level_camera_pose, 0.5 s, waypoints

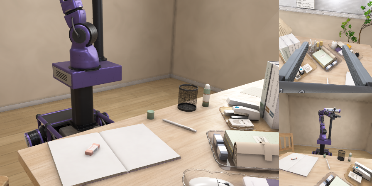R 122 -32 1037, 66 24 -71, -74 1 -68, 75. Camera 1193, 1 32 95, 100 -2 0
R530492509566524429426501432075

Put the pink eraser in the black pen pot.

R512519486537543418408508463069
